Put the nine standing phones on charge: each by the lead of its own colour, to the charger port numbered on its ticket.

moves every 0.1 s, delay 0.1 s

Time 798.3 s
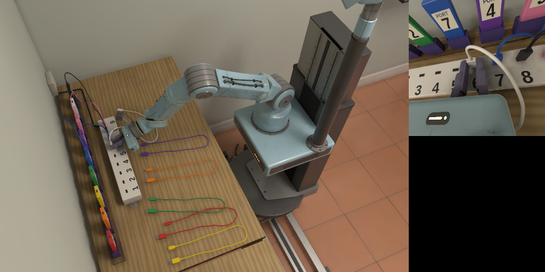C554 R413813465413534465462500593015e501728467

R500513500
R500514500500500498500
hold
hold
R500509500
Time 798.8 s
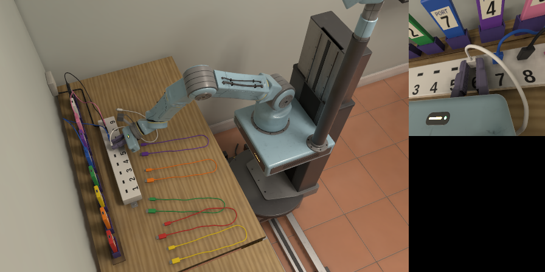C554 R413814465413532464462500592015e499730466

R500504500
R500501500
R500499500
R501498500
hold
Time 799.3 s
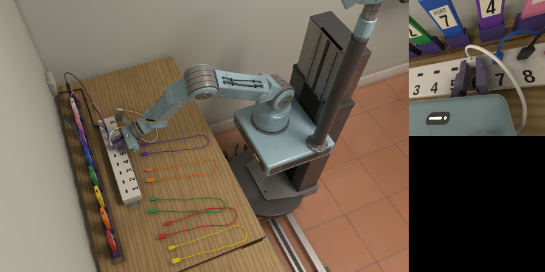C554 R413814465414536465462500593015e500728466

hold
R501499500500500500510
hold
R500500501
R500500502
R503499503
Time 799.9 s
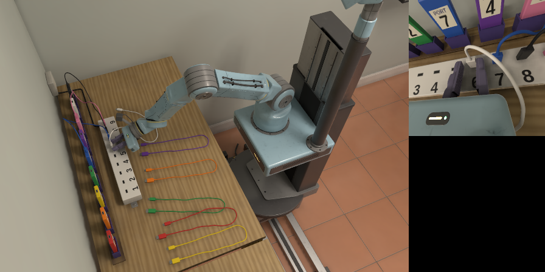C554 R413814465414536465462500593025e500728466

R506497504e501494506
R510496505
R513495506
R513494505
R511495504
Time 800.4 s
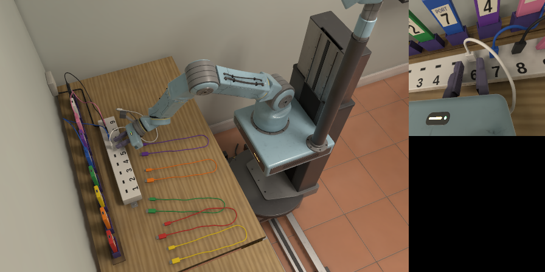C554 R417812467414536465462500593025e502725468

R506498503
hold
hold
hold
R500495501498501499495
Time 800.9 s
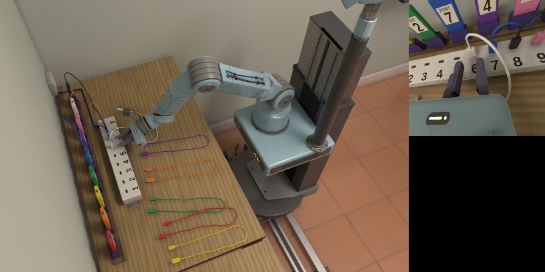C554 R420811468414536465462500593025e503723469

R500489502496502497500
R500480504492505494500
R499472506487509490500
R499467510481514486500
R499468514477518483500
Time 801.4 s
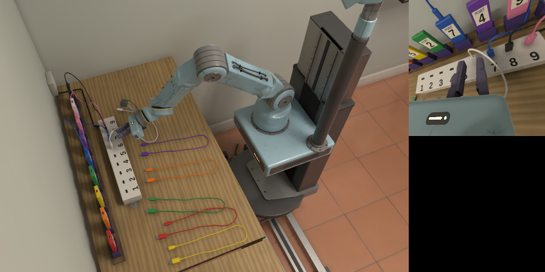C554 R420801471414541468474519595020e508715474

R498472517474522481500
R498478519472524481500
R498484521472526481500
R498489523472528481500
R498493522472529483500
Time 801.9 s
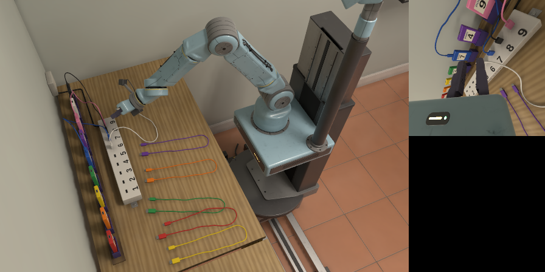C554 R418788481420557480528564571020e517702491

R498496522472530484500
R498500523473532484500
R498502523474533485500
R498504522474533486500
R498506523475534487500
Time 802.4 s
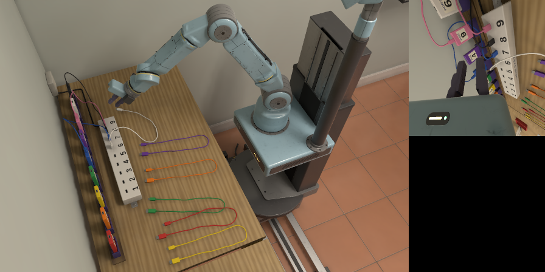C554 R417788493432573492573569501020e517700505

R498509523477535488500
R498511521478536488500
R498514520479536489500e488510489
R498517520481536490500e486512488
R498521519482536490500e484514489
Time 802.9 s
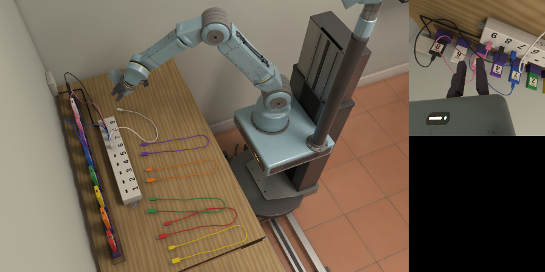C554 R416794505447585499559537428020e512704505

R499526519483536490500e481517491
R499531516485535492500
R499534514487532493500
R499533511490525494500
R500529507494518496500
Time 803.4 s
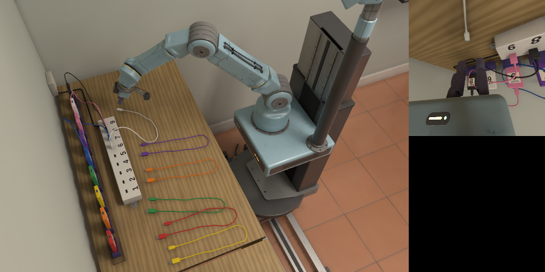C554 R415811515463593503500504400020e500716500

R500521504496512497500
R500512502498506498500
R500506502
hold
R500500500500500500500
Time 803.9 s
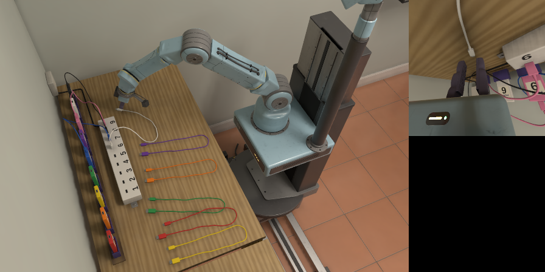C554 R415818516466594504488500401020e496720499

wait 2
R499503501500501500500
R497507501
R494512502500502500500
R493515503500503501500
R493515502500503501500
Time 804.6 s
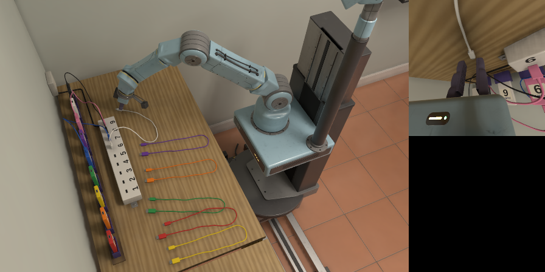C554 R414821517466594505486500401020e494722499

R495512501
R496508501
R498505501500500500480
R499502501
R500501502
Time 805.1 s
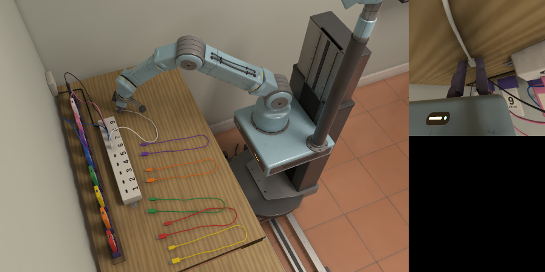C554 R412826518466594506484500401018e491727500

hold
hold
R500495501
R500488500501499500500
R500476500503497503500
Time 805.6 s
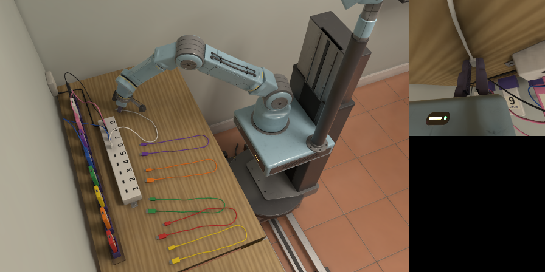C554 R412825518466594506484500401011e492726500

R498466499505494506500
R495457500509489509500
R493454501514485511500
R491453500518483513500
R490458500521480513500
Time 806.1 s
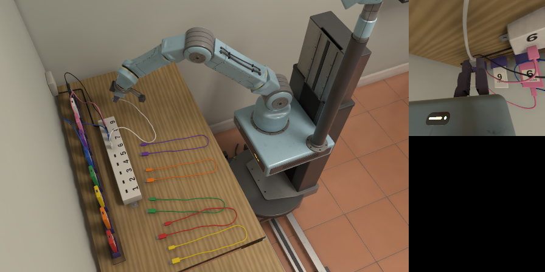C554 R410807518453587512499513401011e500716498

R488466500525476511500
R488473500527473508500
R487480498529471506500
R487485499530471505500
R487488498530470504500
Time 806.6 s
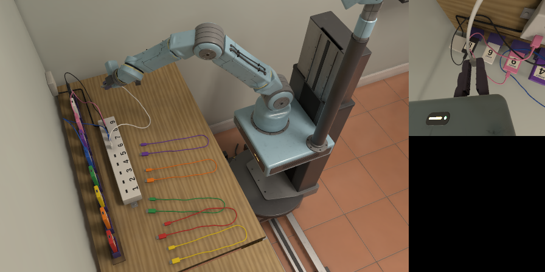C554 R403789518430568520536558427011e507710494

R488491498530470503500
R487493498531470503500
R487495497532470504500
R487497497533471505500
R487499497533472505500
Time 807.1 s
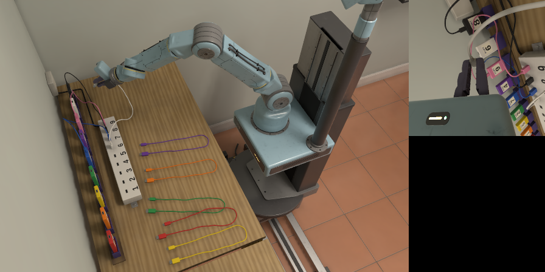C554 R396784517416553511554584500011e505711496

R486499497533472506500e489511498
R486499498533473507500e488513498
R485499497533474509500
R485500494534474510500
R484500494533475510500
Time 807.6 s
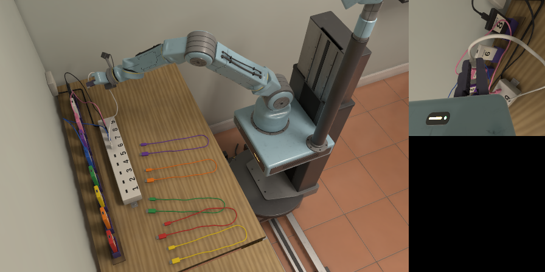C554 R388783515409540494524564573011e499718493

R482500494532476511500
R478503492530476511500
R475505489526478509500
R475509489518482506500
R478512489511487503500
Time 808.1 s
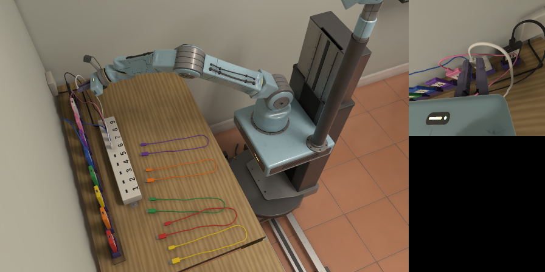C554 R377785510409532472475512596011e489731492

R485513494506493501500
R492510496502497500500
R497505499
R499502500500500500500
hold
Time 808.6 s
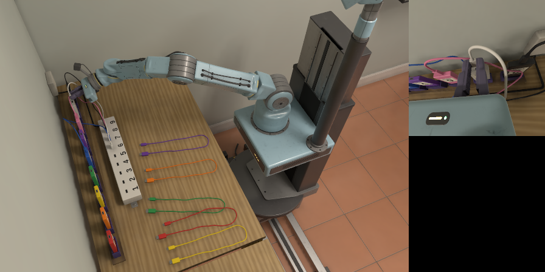C554 R370790507413533464462500592011e483741495

hold
R500502500
R500505500
R500506500
R500505500
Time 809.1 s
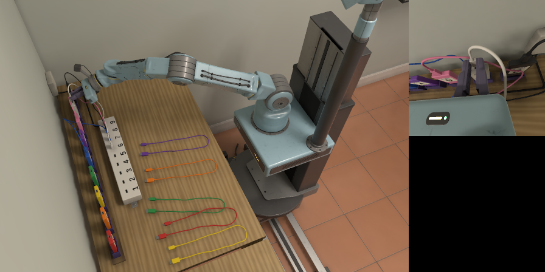C554 R370792506413533464462500592011e483742494

R501504500
R500504500
R500505499
R500508500
R500510500
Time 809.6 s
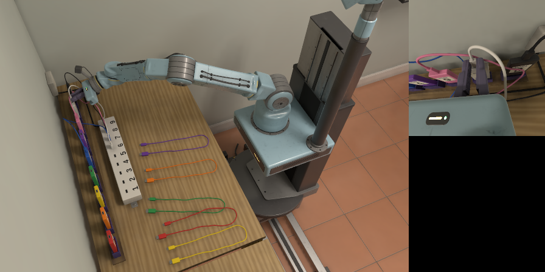C554 R370793506413533464462500592011e483743494

R500513500
R500514500501500499500
R500514500
hold
hold
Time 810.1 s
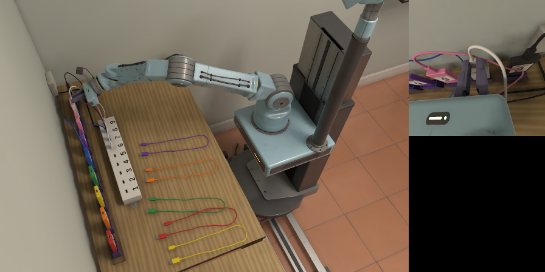C554 R370795506412530464462500592011e482744495

R500509500
R500505500
R500502500
R500501500500500498510
R500500500500500499500
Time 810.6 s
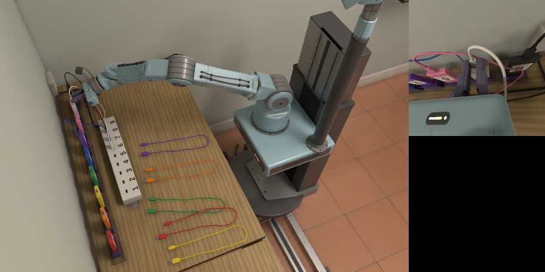C554 R370795507413532464462500592011e482743494

hold
hold
hold
R499500501
R499500502
R503499503
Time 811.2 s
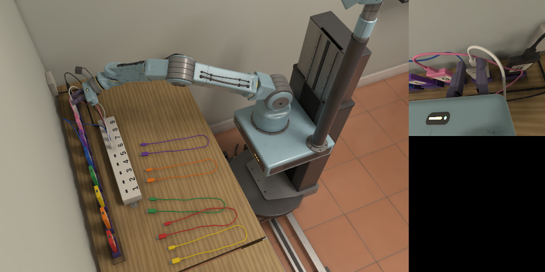C554 R370795507413533464462500592021e482743495

R507497503
R511496504
R513495506
R513495506
R510496504
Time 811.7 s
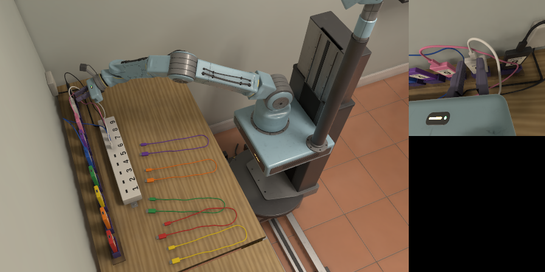C554 R375793509413533464462500592021e484739495

R506499502
hold
hold
hold
R504498501498502499503
R510496502496504498500
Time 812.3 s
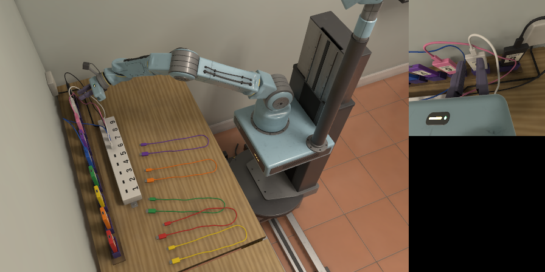C554 R377792510413533464462500592021e486736495

R518493503491508497500
R525493503486512495500
R531491499481515492500
R535491496476518490500
R535493492473520490500
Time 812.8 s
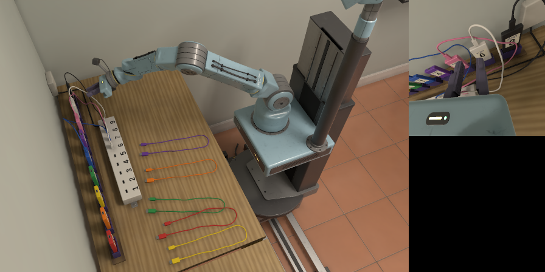C554 R389788511410534473480523595024e494725492

R533495488472520489500
R530497484472520489500
R529498483471521489500
R527499480471520490500
R525500478470521490500
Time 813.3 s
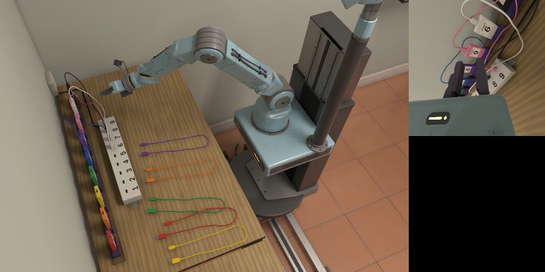C554 R407785504410542488523569569024e509709489

R524501476470522490500
R523502476471523491500
R522503475471523492500
R521504473471523492500
R521505473472524491500
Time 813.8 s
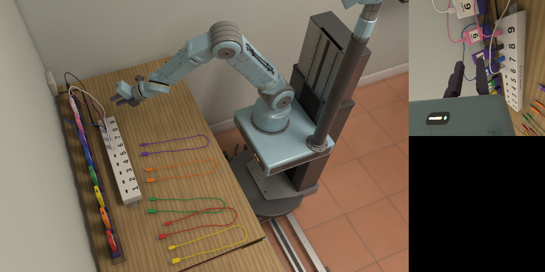C554 R420786492416553499553584506024e521701485

R521507473473524491500
R521508474473524491500
R520511475474524491500
R521514474475525490500
R522518473475524489500
